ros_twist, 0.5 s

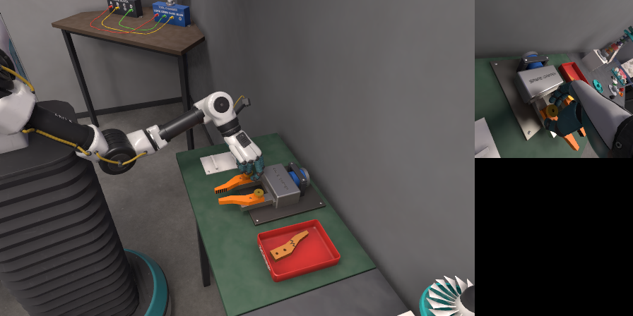R 560 -267 79, -1 1 -100, 37 -93 -1, 34, tips 15 23 124, 24 71 125, 6 71 125, -10 40 64, -21 39 56. Base. Camera 180 -894 751, 37 67 -65, 88 -47 1

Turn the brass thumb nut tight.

twist: {linear: {x: 0.000, y: -0.002, z: 0.001}, angular: {x: 0.01, y: -0.01, z: 2.12}}
gripper: {position: 0.033}
thumb: {thumb_x: 0.000, thumb_y: 0.000, thumb_z: 0.000}
index: {index_x: 0.000, index_y: 0.000, index_z: 0.000}
middle: {middle_x: 0.000, middle_y: -0.002, middle_z: -0.001}
ring: {ring_x: 0.000, ring_y: 0.000, ring_z: 0.002}
little: {little_x: -0.001, little_y: 0.000, little_z: 0.006}
cmd_vel: {linear: {x: 0.000, y: 0.000}, angular: {z: 0.000}}
